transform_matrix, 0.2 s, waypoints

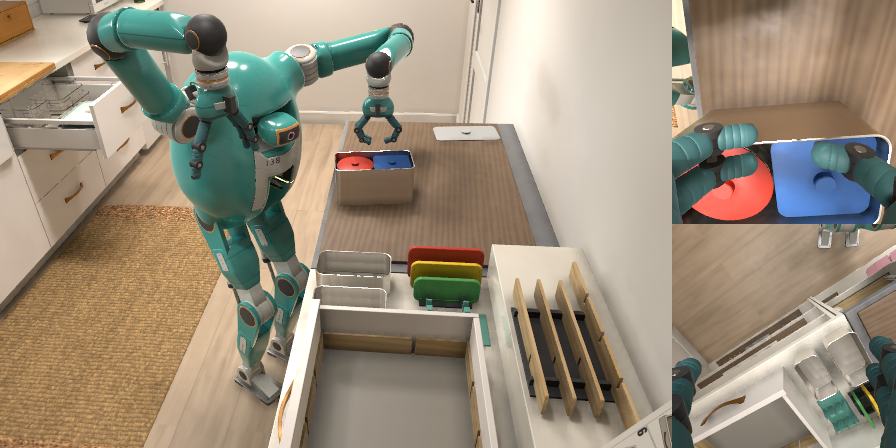R 385 -419 1239, 0 0 -100, 0 100 0, 126, tips 0 -75 146, 12 74 147, -12 74 147. L 343 205 1011, 0 0 -100, 86 51 0, 36, tips 0 28 129, 12 -26 131, -12 -26 130. Base. Camera 1164 -1080 1731, -51 66 -55, 80 60 -3
right matrix: -1.000 -0.001 0.002 0.385 -0.001 1.000 0.003 -0.419 -0.002 0.003 -1.000 1.239; gripper: 0.126; thumb: 0.000 -0.075 0.146; index: 0.012 0.074 0.147; middle: -0.012 0.074 0.147
left matrix: -0.506 0.863 0.001 0.343 0.863 0.506 -0.003 0.205 -0.004 -0.001 -1.000 1.011; gripper: 0.036; thumb: 0.000 0.028 0.129; index: 0.012 -0.026 0.131; middle: -0.012 -0.026 0.130
base: 0.000 0.000 0.000

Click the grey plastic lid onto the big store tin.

right matrix: -1.000 0.000 0.008 0.385 0.000 1.000 -0.004 -0.420 -0.008 -0.004 -1.000 1.238
left matrix: -0.383 0.924 0.000 0.357 0.924 0.383 -0.006 0.302 -0.006 -0.002 -1.000 1.001; thumb: 0.000 0.027 0.130; middle: -0.012 -0.026 0.131
